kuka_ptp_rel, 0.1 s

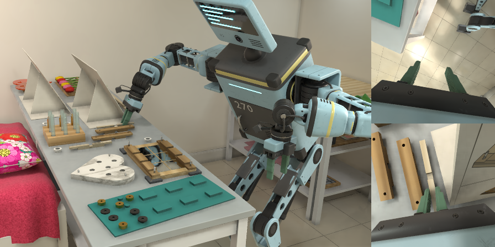R joints 113 103 -95 127 -116 58 -132, 402 -511 20, 40 -12 -91, -27 -96 0, 13. L joints 118 77 -80 132 92 -94 -35, 385 335 87, 0 0 -100, -100 1 0, 62. Torso joints 305. Base. Camera 1507 1114 727, -63 -69 -34, -75 67 3

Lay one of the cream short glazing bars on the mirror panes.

R: PTP_REL {A1 0.34, A2 0.33, A3 1.26, A4 0.18, A5 1.28, A6 1.14, A7 -0.81}
R: GRIP(0.1)
L: PTP_REL {A1 0.00, A2 0.05, A3 0.01, A4 0.02, A5 0.00, A6 0.02, A7 -0.02}
L: GRIP(61.3)
